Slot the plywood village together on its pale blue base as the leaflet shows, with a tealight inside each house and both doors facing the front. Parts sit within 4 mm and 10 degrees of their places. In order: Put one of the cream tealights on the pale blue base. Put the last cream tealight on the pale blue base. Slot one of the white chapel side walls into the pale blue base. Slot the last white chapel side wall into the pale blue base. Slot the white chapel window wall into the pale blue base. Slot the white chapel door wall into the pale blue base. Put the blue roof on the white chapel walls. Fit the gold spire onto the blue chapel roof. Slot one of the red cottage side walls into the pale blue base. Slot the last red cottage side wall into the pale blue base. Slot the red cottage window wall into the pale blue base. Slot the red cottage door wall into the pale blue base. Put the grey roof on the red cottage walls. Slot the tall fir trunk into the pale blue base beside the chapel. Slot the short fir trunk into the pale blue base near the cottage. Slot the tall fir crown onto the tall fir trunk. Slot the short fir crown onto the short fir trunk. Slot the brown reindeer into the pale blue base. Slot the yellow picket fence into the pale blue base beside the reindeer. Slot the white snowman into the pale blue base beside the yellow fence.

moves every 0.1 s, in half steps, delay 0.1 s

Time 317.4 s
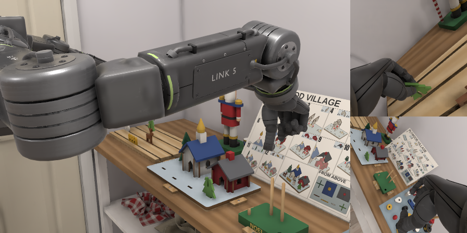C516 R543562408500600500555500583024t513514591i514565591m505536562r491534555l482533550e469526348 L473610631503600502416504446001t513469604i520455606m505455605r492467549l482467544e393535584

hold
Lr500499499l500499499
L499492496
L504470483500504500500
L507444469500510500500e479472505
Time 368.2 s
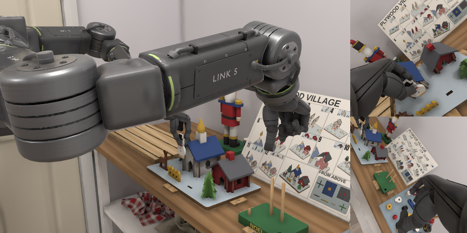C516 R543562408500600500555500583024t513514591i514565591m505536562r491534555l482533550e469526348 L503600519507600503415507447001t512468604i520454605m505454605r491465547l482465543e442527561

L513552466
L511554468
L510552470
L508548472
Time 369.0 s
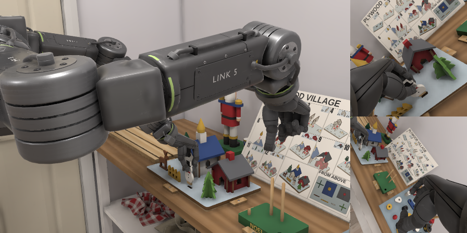C516 R543562408500600500555500583024t513514591i514565591m505536562r491534555l482533550e469526348 L507615509507600503415508447001t512468604i520454605m505454605r491465547l482465543e447537552

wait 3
L497500505
Le504494497
hold
hold
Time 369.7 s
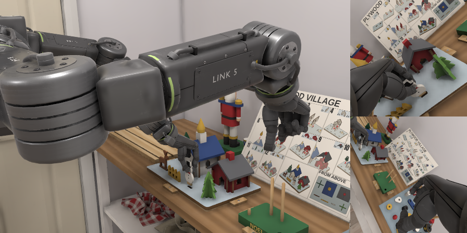C516 R543562408500600500555500583024t513514591i514565591m505536562r491534555l482533550e469527348 L507615510507600503415508447001t512468604i520454605m505454605r491465547l482465543e447537552

hold
hold
L498506502502498502500
L498512502
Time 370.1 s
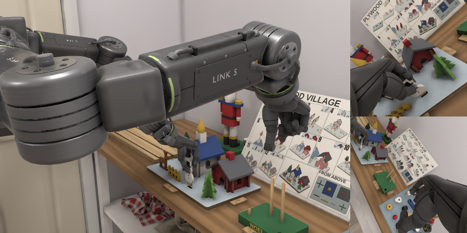C516 R543562408500600500555500583024t513514591i514565591m505536562r491534555l482533550e469527348 L507615510507600503416508447001t512468604i520454605m505454605r491465547l482465543e448536552

L498516500
L498516500
hold
hold
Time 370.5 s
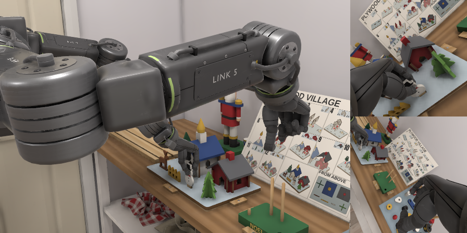C516 R543562408500600500555500583024t513514591i514565591m505536562r491534555l482533550e469527348 L508618510507600504416508446001t512468604i520454605m505454605r491465547l482465543e448538551

hold
Lt502483493i498508496m500507496r500499500
L498502500t503476489i497512495m499511494
L498504500t504476488
L498508500t504475488
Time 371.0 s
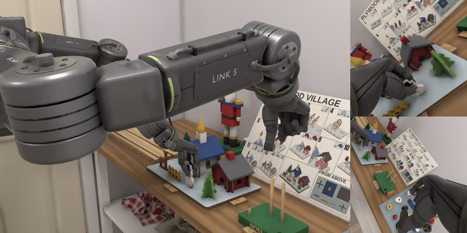C516 R543562408500600500555500583024t513514591i514565591m505536562r491534555l482533550e469527348 L507618510507600504416508447001t512468604i519455605m505454605r491464547l482465543e448538551

L498512500t504476488i498513494
L498514502
hold
hold
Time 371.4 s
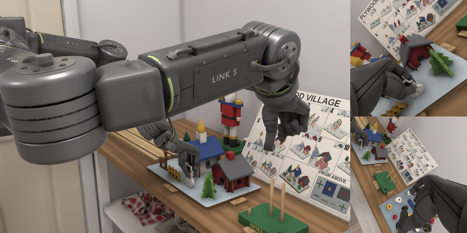C516 R543562408500600500555500583024t513514591i514565591m505536562r491534555l482533550e469527348 L508619510507600504416508447000t512467604i519454605m502454605r491464547l482465543e448539550

hold
L496502503t501488495i499507497m502507497
Lt499500500i500501500m500501500
L498500500t500501500i500499500m500499500
L498494500t500501500i499498500m499498500
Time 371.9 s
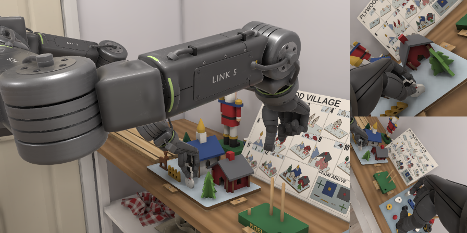C516 R543562408500600500555500583024t513514591i514565591m505536562r491534555l482533550e469527348 L508620510507600504416508447002t512469604i520454605m502454605r491464547l482465543e448539550

L498476500t500501500i499498500m499498500
L498454500t500502500i500497500m499497500
L498436500t500507500i500493500m500493500r500502502l500501503e502460510
L498434500m501493500r500503503e505444507
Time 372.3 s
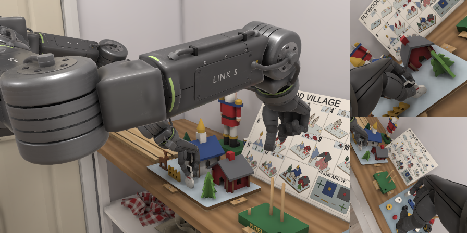C516 R543562408500600500555500583024t513514591i514565591m505536562r491534555l482533550e469527348 L508617510507600504416508447006t512470604i519451605m501452605r491464547l482465543e448538551

L498450502i500495500m503495500r500500504l500502505
Lr500500503l500500503
Lm502499500r500500502
Lm502499500r500500502l501500501
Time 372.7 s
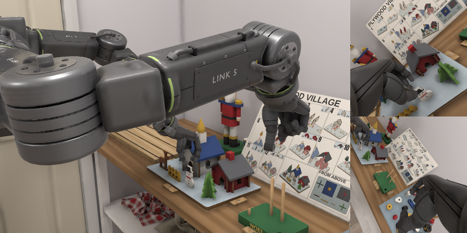C516 R543562408500600500555500583024t513514591i514565591m505536562r491534555l482533550e469527348 L508608510507600504416508446019t512477604i520445605m504445605r491465551l481466547e448530552

Ll500500501
L496498501r500500502
L494486489t500506500i500494500m500494500l500500501e508486489
L492464471t500511500i500488500m500489500r500500502e520452475
Re502502502 L486442446t501514500i500486500m500486500e530426455
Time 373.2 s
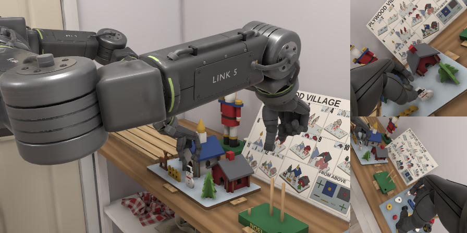C516 R543562408500600500555500583024t513514591i514565591m505536562r491534555l482533550e469527348 L507608509507600504416508446021t512478604i520444605m505443605r491466554l481466548e448530552

L481426426l501500501e532424445
L476418411e532410428
L473416405r500501501e529398411
L474420409t500501500l500501500e521394402
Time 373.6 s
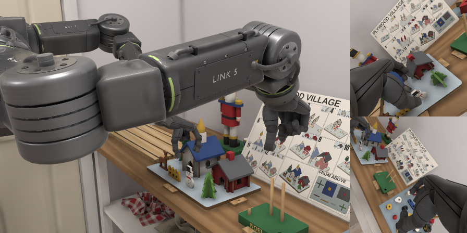C516 R543562408500600500555500583024t513514591i514565591m505536562r491534555l482533550e469527348 L505597498507600504416508446048t513491604i520430605m505430605r491466555l482466549e453517544

L477426416e511410415
L480444438l500501500
L486466464
hold
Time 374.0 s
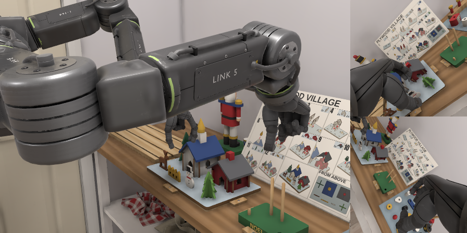C516 R543562407500600500555500583024t513514591i514565591m505536562r491534555l482533550e469527348 L502585484507600504416508446049t513492604i520430605m505429605r492467556l482467550e456502530

hold
hold
hold
hold
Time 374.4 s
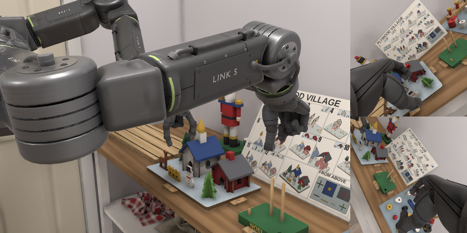C516 R543562408500600500555500583024t513514591i514565591m505536562r491534555l482533550e469527348 L501583482507600504416508446049t513492604i520430605m505429605r492467556l482467550e456501528

hold
hold
hold
hold
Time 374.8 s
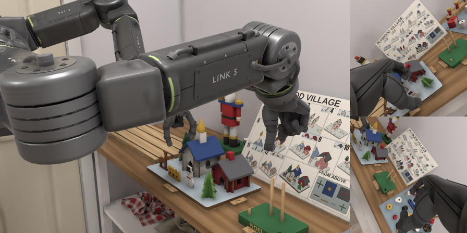C516 R543562408500600500555500583024t513514591i514565591m505536562r491534555l482533550e469527348 L501583482507600504416508447049t513492604i520430605m505429605r492467556l482467550e456501528

hold
hold
hold
hold
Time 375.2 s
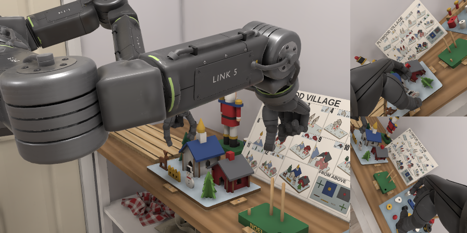C516 R543562408500600500555500583024t513514591i514565591m505536562r491534555l482533550e469527348 L501583482507600504416508447049t513492604i520430605m505429605r492467556l482467550e456501528

done
